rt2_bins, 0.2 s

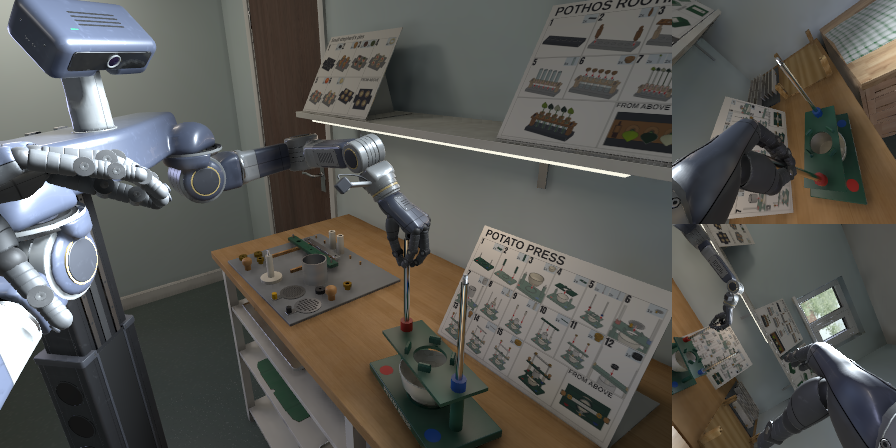R 320 -360 539, 67 23 -71, 36 73 58, 96, tips 15 -12 123, 21 106 124, 4 106 125, -13 107 122, -28 104 102. L 547 150 284, -1 1 -100, -86 52 1, 0, tips 18 -40 124, 23 -49 124, 7 -57 125, -10 -40 59, -21 -40 54. Base. Camera 569 -629 675, -19 91 -37, 98 18 -6

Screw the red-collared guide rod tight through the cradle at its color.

0 128 128 128 128 128 128 0 128 128 128 128 128 128 128 128 128 128 128 128 128 128 128 128 128 128 128 128 63 254 128 128 128 128 128 128 128 128 128 128 128 128 128 128 127 128 128 128
